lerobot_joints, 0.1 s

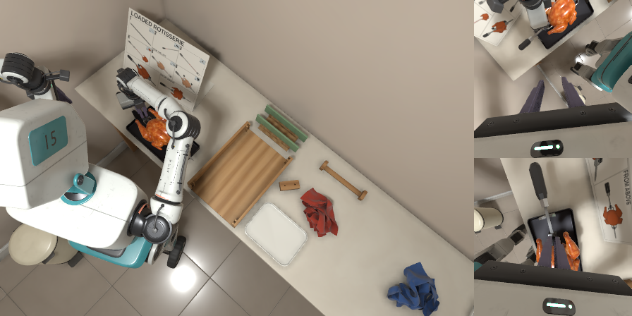R joints 110 -3 -113 72 -62 74 22, 470 57 128, -1 1 -100, 71 -71 -1, 7. L joints 129 52 -82 119 -53 108 25, 311 206 348, 9 0 -100, -76 -64 -7, 46. Torso joints 395. Base. Camera 14 -418 1286, 33 3 -94, 32 -94 9
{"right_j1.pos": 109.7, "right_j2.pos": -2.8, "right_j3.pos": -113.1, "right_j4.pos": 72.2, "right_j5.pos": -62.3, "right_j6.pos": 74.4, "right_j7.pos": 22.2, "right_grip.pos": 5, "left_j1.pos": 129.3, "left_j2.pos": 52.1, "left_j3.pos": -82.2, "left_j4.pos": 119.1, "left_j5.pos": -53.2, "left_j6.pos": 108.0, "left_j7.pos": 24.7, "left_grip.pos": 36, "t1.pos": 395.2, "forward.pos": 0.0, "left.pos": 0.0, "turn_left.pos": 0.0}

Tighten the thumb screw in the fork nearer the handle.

{"right_j1.pos": 110.1, "right_j2.pos": -2.6, "right_j3.pos": -113.2, "right_j4.pos": 73.1, "right_j5.pos": -62.9, "right_j6.pos": 74.0, "right_j7.pos": 22.4, "right_grip.pos": 27, "left_j1.pos": 129.2, "left_j2.pos": 52.1, "left_j3.pos": -82.2, "left_j4.pos": 119.1, "left_j5.pos": -53.2, "left_j6.pos": 108.0, "left_j7.pos": 24.7, "left_grip.pos": 36, "t1.pos": 395.2, "forward.pos": 0.0, "left.pos": 0.1, "turn_left.pos": 0.0}
